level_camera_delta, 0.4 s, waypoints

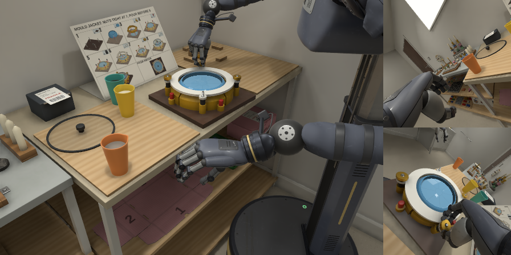R 42 493 1205, 1 100 0, -50 0 -87, 18, tips 11 29 123, 27 60 124, 4 64 125, -10 43 56, -22 42 51. L 1 479 514, -50 86 0, 86 50 -1, 44, tips 15 -18 124, 21 -76 125, 4 -77 125, -12 -77 121, -27 -78 109. Base. Camera 1396, 0 56 83, 100 1 0

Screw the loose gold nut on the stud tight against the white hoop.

R498499500500534501484t513538482i493481492m501480491r500500500l500500500 L499500500500500500501t500500500i500500500m500500500r500500500l500500500 B500500500
